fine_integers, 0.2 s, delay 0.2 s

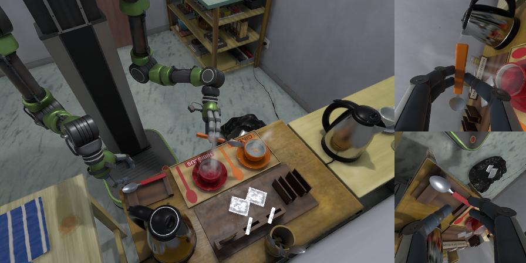R 422 -71 119, 5 45 -89, -66 68 31, 28, tips 0 -23 145, 12 22 147, -12 22 146. L 506 235 201, 87 -50 -4, -15 -20 -97, 11, tips 0 13 145, 12 -15 147, -12 -15 147. Base. Camera 895 -50 865, -52 30 -80, 53 85 -3
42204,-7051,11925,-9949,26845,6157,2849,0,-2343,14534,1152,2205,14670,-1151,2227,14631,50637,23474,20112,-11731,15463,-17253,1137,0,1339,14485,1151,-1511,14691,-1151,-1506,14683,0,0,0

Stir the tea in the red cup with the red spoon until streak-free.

43543,-2115,9462,-19587,25637,-675,2891,0,-2293,14601,1151,2221,14622,-1151,2218,14637,56116,33603,21180,-21058,7796,-19138,0,0,-143,13818,1152,-11,14091,-1151,-106,14083,-5,-4,0
